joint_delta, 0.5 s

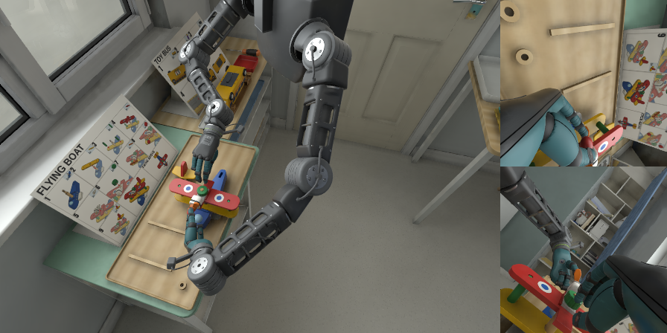R joints 51 5 -88 96 -11 -47 65, 443 260 135, 42 40 -82, 52 63 58, 14, tips 15 31 124, 24 59 125, 6 62 125, -10 40 65. L joints 36 44 -23 50 108 -100 56, 526 358 120, -25 -96 11, -26 18 95, 10, tips 15 -29 124, 15 -63 126, 7 -44 66, -10 -41 59. Torso joints 268. Base. Camera 500 781 867, -23 -55 -81, -91 42 -3

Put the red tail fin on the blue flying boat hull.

R652547413445618718394510t500496500i500508500m500504500r500500501 L550495488427485467469522t500515500i500484500m499501507r500501506 B500500500
